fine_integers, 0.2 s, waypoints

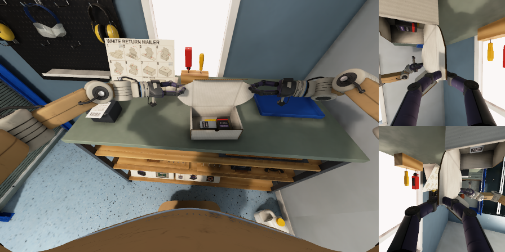R 571 -277 201, 39 89 -23, -92 40 0, 0, tips 0 -7 145, 0 7 146. L 569 30 200, 40 -88 -24, 91 41 0, 0, tips 0 7 145, 0 -6 146. Base. Head 0 52. Camera 97 -1 532, 62 0 -79, 0 -100 0
57142,-27705,20085,-10282,15765,8168,0,0,-660,14528,0,668,14584,56948,3046,19953,10242,15886,-7984,0,0,710,14549,0,-621,14595,0,0,0,-3,9014

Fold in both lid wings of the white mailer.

55386,-27118,19812,-9504,16178,7461,0,0,1770,12993,0,-3051,11941,55248,2574,19828,9337,16294,-7265,0,0,-1893,12875,0,2956,12031,4,5,1,-1,9010
